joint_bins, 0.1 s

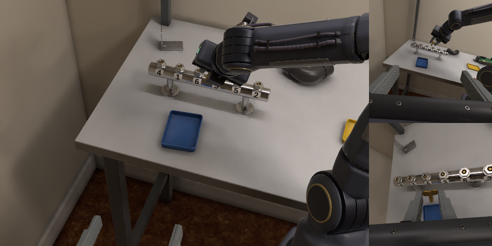R joints 53 -10 37 120 -58 43 -71, 380 -435 149, 36 -53 -77, -93 -9 -37, 27. L joints 2 2 1 119 65 71 70, 360 47 255, 9 -98 -18, -98 -12 13, 110. Torso joints 429. Camera 185 394 894, 20 -65 -73, -95 -31 2

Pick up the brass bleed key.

126 131 126 127 124 129 106 0 128 128 128 128 128 128 128 255 128
